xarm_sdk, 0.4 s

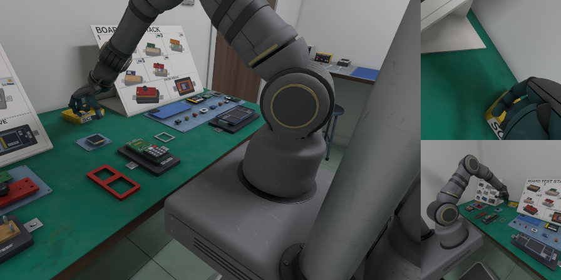R 607 77 32, 2 0 -100, 93 35 2, 21, tips 13 16 91, 13 63 92, 5 37 62. Base. Camera -38 381 341, 49 -72 -49, -80 -60 9
arm.set_servo_cartesian([606.9, 77.3, 31.6, 178.7, 0.4, 110.7])
arm.set_gripper_position(226)
arm.move_thumb(13.3, 15.7, 90.9)
arm.move_index(13.5, 62.8, 91.8)
arm.move_middle(5.1, 36.7, 62.1)
base.move(0.0, 0.0, 0.0)

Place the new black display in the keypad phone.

arm.set_servo_cartesian([562.6, 91.6, 32.7, 179.3, -0.1, 142.2])
arm.set_gripper_position(227)
arm.move_thumb(13.3, 15.8, 90.9)
arm.move_index(13.2, 62.7, 91.8)
arm.move_middle(5.1, 36.7, 61.9)
base.move(0.1, 0.0, 0.0)
